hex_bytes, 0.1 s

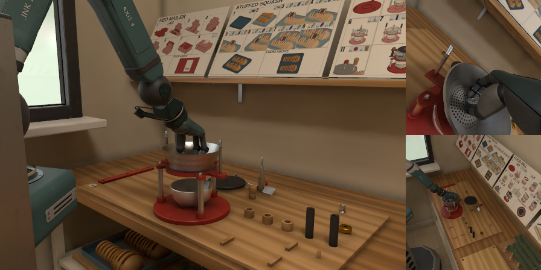R -31 239 886, 3 100 6, 71 -6 70, 15, tips 15 32 124, 25 62 125, 7 62 125. Base. Camera 382, 0 18 98, 100 0 0

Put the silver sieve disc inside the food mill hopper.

800800800800800800B7F800800800800800800800800800800800800
